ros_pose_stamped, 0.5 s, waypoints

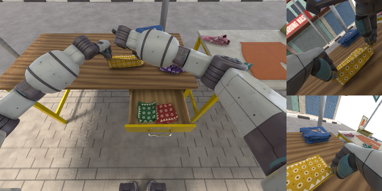R 852 30 918, 22 9 -97, 59 -80 6, 0, tips 22 54 151, 31 65 153, 6 66 153. L 841 233 920, 30 3 -95, -94 15 -29, 0, tips 20 -51 154, 29 -64 155, 6 -60 154. Base. Head 0 56. Camera 198 0 1406, 56 0 -83, 0 -100 0
right_pose: {position: {x: 0.8524, y: 0.0303, z: 0.9177}, orientation: {x: -0.941, y: -0.314, z: -0.122, w: 0.008}}
right_gripper: {position: 0.0000}
right_thumb: {thumb_x: 0.0219, thumb_y: 0.0539, thumb_z: 0.1508}
right_index: {index_x: 0.0309, index_y: 0.0648, index_z: 0.1533}
right_middle: {middle_x: 0.0063, middle_y: 0.0656, middle_z: 0.1533}
left_pose: {position: {x: 0.8414, y: 0.2332, z: 0.9204}, orientation: {x: -0.645, y: 0.749, z: -0.089, w: 0.123}}
left_gripper: {position: 0.0000}
left_thumb: {thumb_x: 0.0202, thumb_y: -0.0507, thumb_z: 0.1538}
left_index: {index_x: 0.0290, index_y: -0.0639, index_z: 0.1553}
left_middle: {middle_x: 0.0057, middle_y: -0.0600, middle_z: 0.1536}
base: {forward: 0.0000, left: 0.0000, turn_left: 0.000}
head: {pan: 0.001, tilt: 0.976}

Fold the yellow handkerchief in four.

right_pose: {position: {x: 0.8148, y: 0.0265, z: 0.8808}, orientation: {x: -0.947, y: -0.296, z: -0.127, w: 0.001}}
right_thumb: {thumb_x: 0.0246, thumb_y: 0.0728, thumb_z: 0.1422}
right_index: {index_x: 0.0288, index_y: 0.0521, index_z: 0.1472}
right_middle: {middle_x: 0.0067, middle_y: 0.0604, middle_z: 0.1504}
left_pose: {position: {x: 0.8041, y: 0.2319, z: 0.8824}, orientation: {x: -0.636, y: 0.752, z: -0.103, w: 0.139}}
left_thumb: {thumb_x: 0.0250, thumb_y: -0.0806, thumb_z: 0.1408}
left_index: {index_x: 0.0287, index_y: -0.0421, index_z: 0.1457}
left_middle: {middle_x: 0.0066, middle_y: -0.0524, middle_z: 0.1497}
base: {forward: -0.0001, left: 0.0000, turn_left: 0.000}
head: {pan: 0.001, tilt: 0.975}
